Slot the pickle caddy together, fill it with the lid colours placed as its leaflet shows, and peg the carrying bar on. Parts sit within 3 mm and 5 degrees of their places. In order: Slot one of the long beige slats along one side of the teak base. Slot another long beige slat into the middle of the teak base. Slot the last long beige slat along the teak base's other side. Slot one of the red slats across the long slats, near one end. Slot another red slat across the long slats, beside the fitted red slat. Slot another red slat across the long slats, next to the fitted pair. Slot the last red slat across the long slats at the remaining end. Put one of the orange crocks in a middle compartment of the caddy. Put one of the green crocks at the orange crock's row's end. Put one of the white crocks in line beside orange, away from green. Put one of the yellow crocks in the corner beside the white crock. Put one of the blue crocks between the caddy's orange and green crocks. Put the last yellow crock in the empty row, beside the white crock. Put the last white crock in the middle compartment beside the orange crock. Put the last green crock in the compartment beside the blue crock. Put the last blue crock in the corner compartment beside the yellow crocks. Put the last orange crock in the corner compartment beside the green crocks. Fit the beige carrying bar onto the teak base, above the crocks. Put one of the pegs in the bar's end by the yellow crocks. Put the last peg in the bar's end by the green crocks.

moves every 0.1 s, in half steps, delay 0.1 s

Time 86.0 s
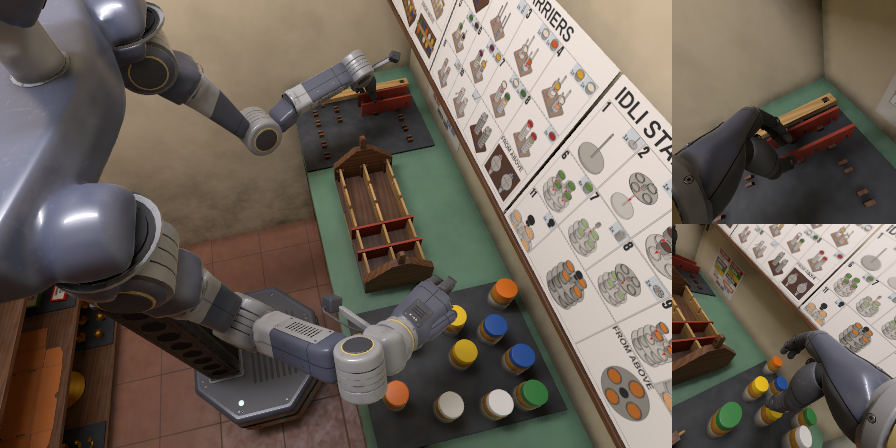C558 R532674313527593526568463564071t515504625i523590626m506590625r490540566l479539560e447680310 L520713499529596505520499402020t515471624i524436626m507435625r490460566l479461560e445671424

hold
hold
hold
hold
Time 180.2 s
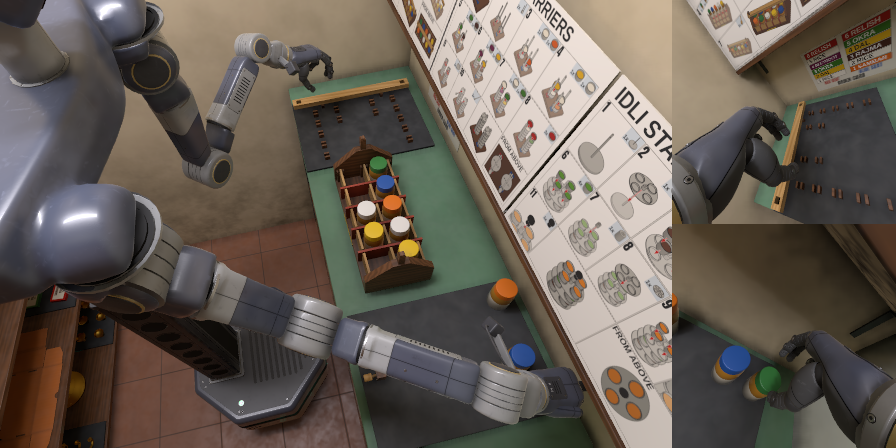C558 R585704282514599502598486511058t515510624i524584625m506583625r490540566l479539560e480663302 L480687487525596510428526436045t515483624i524423625m506423625r490459566l478461559e413681408

R498498502
R498500502
R500514500
R500528500t500501500
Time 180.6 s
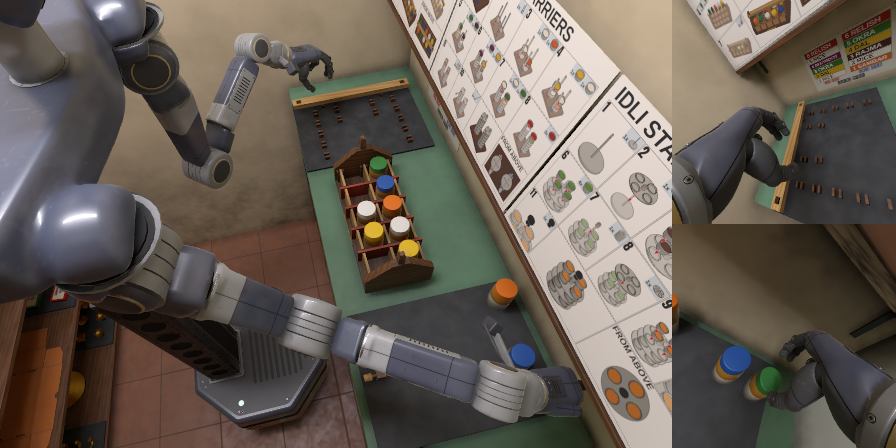C558 R585704283514599501598486511058t515510624i524584625m506583625r490540566l479539560e480664302 L480687487525596510428525436045t515483624i524423625m506423625r490459566l478461559e413681408

R500532500t500506500i500497500m500497500l500500499
R498530500500502500500t500504500l501500500
R498520500t500510500i500489500m500489500
R498512500500500500500t500503500i500498500m500498500
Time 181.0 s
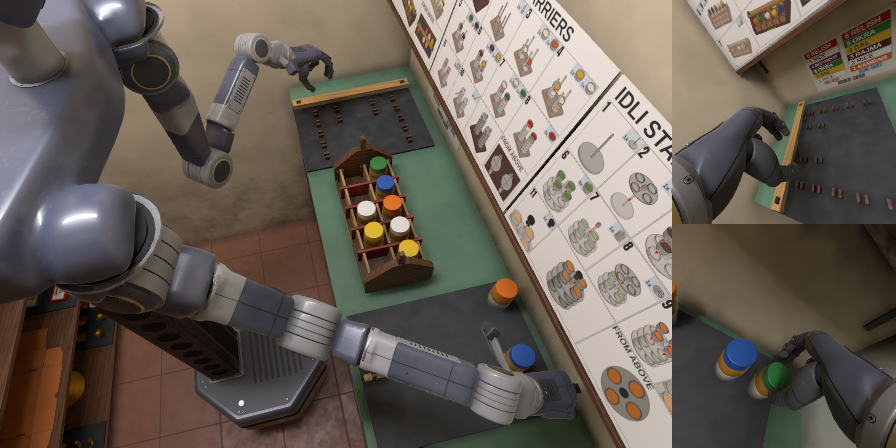C558 R585711282514599501598486510051t515514624i524581625m506580625r490540566l479539559e480664302 L480687486525596510428526436045t515483624i524423625m506423625r490459566l478461559e413681408

R498508500t500507499i499498499m500498499r500500498l500500498
R498506500t500511498i499498499m500498498r500500497
Rt501512498i499496500m500496499r500500497l501500497
Rt501513498i500494500m500493499r500500497
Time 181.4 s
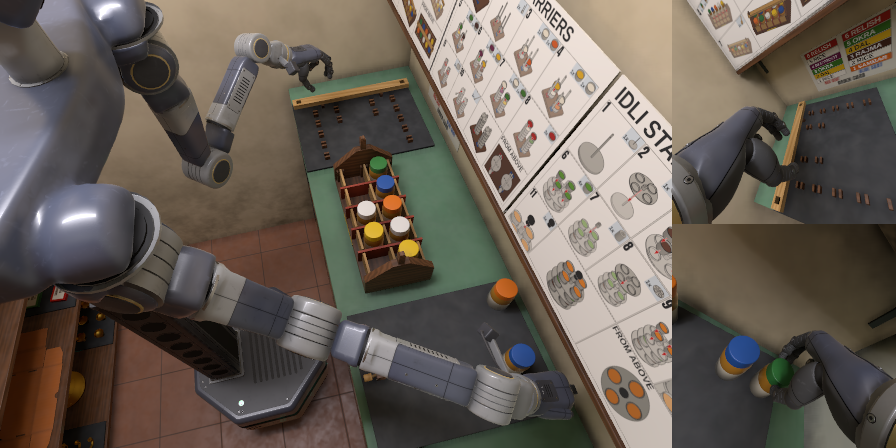C558 R585713282514599501598486510042t515520624i523577625m506576624r490540564l479539558e480664302 L480687487525596510428526436045t515483624i524423625m506423625r490459566l478461559e413681408

Ri500493499r500500497l501501497
Ri500493499m500492499r500500497
R498496500t501513498m500493499r500500497l500500498
R494474502m500494499r500501497l500500498e502500510
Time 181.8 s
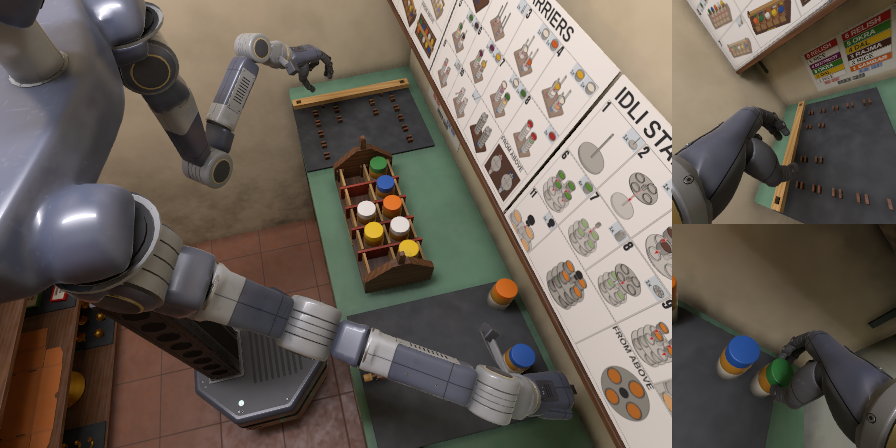C558 R585713282514599501598486510040t515520624i524575625m506575625r490540560l479540554e480664302 L480687487525596510428526436045t515483624i524423625m506423625r490459566l478461559e413681408

R486448503l500500498
R462438509
R435444516500498500500r499501498l500501499
R419448523
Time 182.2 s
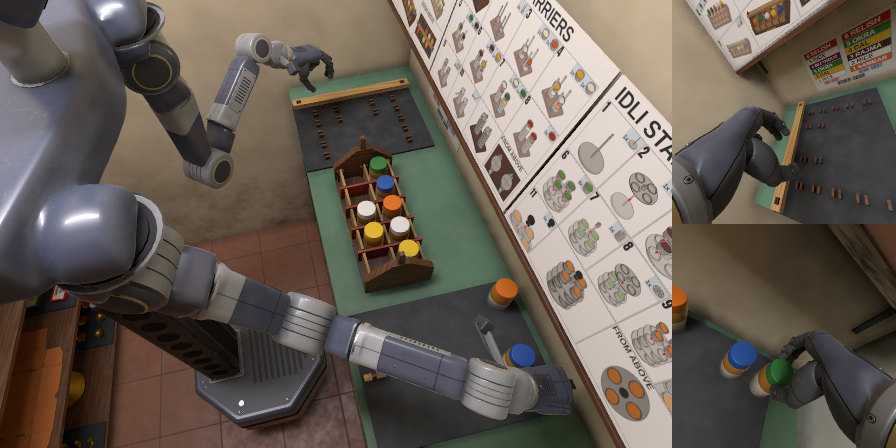C558 R580703284514599501598486511040t515520624i524575625m506575625r490541558l479540552e477666304 L480687486525596510428525436045t515483624i524423625m506423625r490459566l478461559e413682408

R411450525
R409454533r500502499l500501499
R410456541502498502500
R414462551502496502500
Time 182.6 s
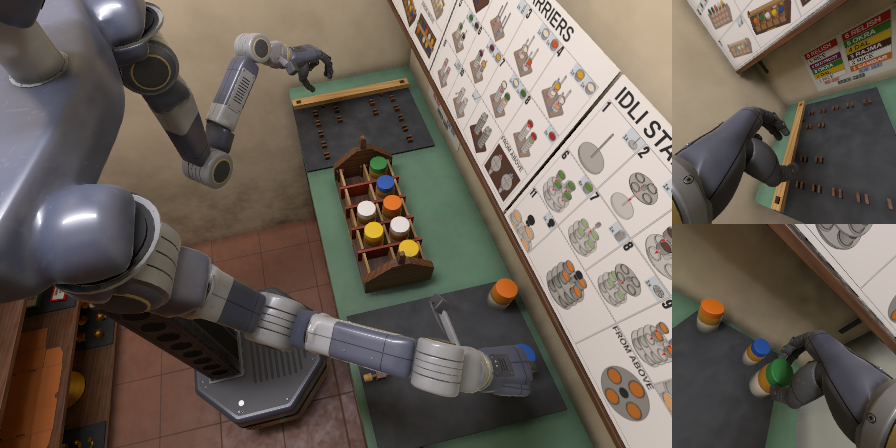C558 R561693290514599501598486511040t516520624i524575625m506575625r490543556l478541551e463675308 L480687487525596510428526436045t515483624i524423625m506423625r490459566l478461559e413682408

R418466561
R425470571500498500500
R431476577
R433480581502498502500
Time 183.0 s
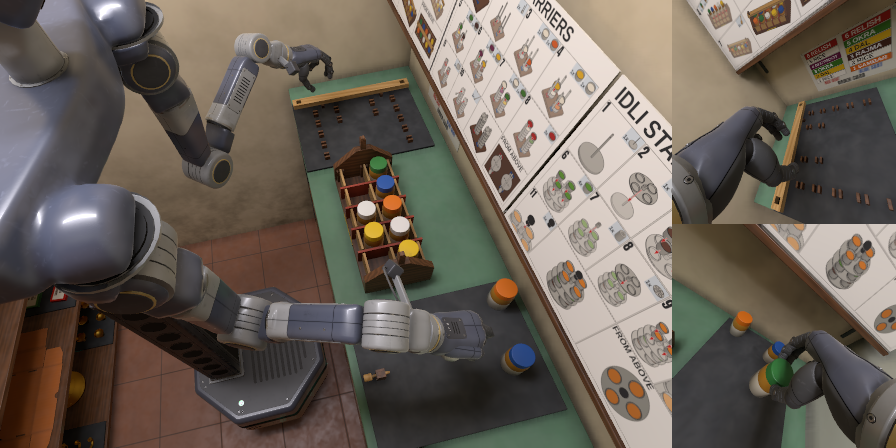C558 R544686304515599501598485513040t516520624i524575625m506575625r490543556l478542551e449680310 L480687487525596510428526436045t515483624i524423625m506423625r490459566l478461559e413682408

R437480586
R439482586500498502500
R439482586500496500500
R437482584
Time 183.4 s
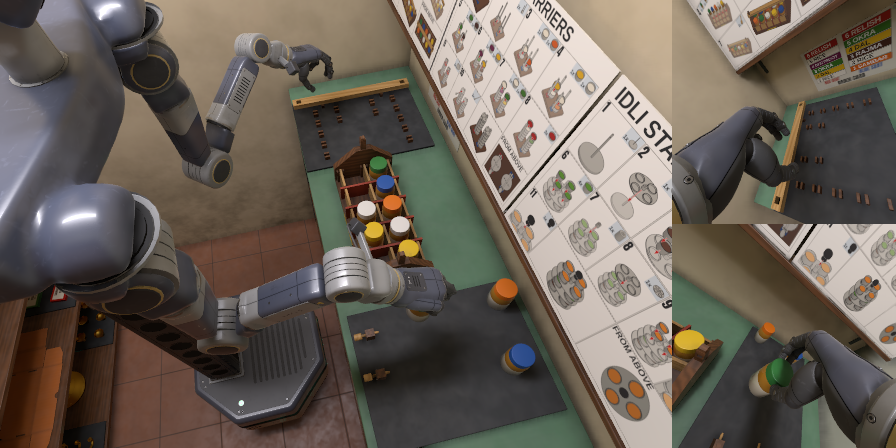C558 R530682323514599501598486514040t516520624i524575625m506575625r490543556l478542551e437681309 L480687487525596510428525436045t515483624i524423625m506423625r490459566l478461559e413682408

R437482584
R441484586500498502500
R447486588
R456490594500498500500
